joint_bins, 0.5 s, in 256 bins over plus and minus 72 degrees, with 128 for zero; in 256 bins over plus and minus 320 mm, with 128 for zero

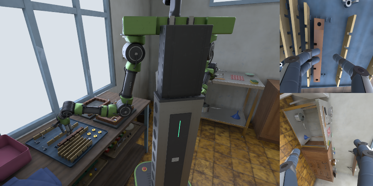R joints 48 2 131 0 -99 0, 432 -609 306, 65 -71 -28, 19 -21 96, 126, tips 0 -75 146, 12 74 147, -12 74 147. L joints 97 6 99 30 -70 137, 83 710 69, 6 8 -100, 56 82 10, 31, tips 0 25 146, 12 -23 147, -12 -23 147. Torso joints 620. Base. Camera -791 317 721, 91 -14 -40, -15 -99 -1

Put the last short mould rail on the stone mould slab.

128 128 128 128 128 128 255 128 128 128 128 128 128 128 128 128 127 124 131 128 130 128 63 128 128 128 128 128 128 128 128 128 128 128 128 128
